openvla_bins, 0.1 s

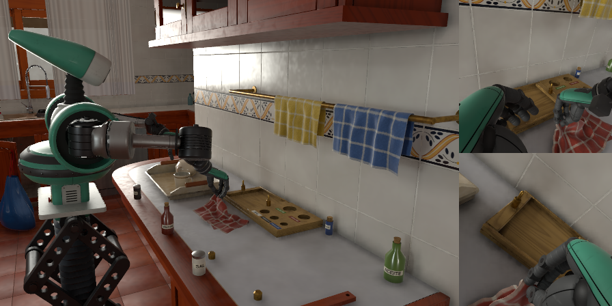R -48 166 1543, 4 95 31, 85 -19 48, 0, tips 15 47 121, 23 57 126, 4 55 125, -12 48 122, -27 50 109. L -199 8 1617, 26 83 -49, -97 22 -14, 73, tips 15 -3 124, 21 -90 125, 4 -90 125, -12 -91 121, -27 -92 108. Base. Camera 591, -1 -97 -23

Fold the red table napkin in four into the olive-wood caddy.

128 126 127 129 128 128 0 128 128 128 128 128 128 128 128 128 128 128 128 128 128 128 128 128 128 128 128 128 193 128 128 128 128 128 128 128 128 128 128 128 128 128 128 128 128 128 128
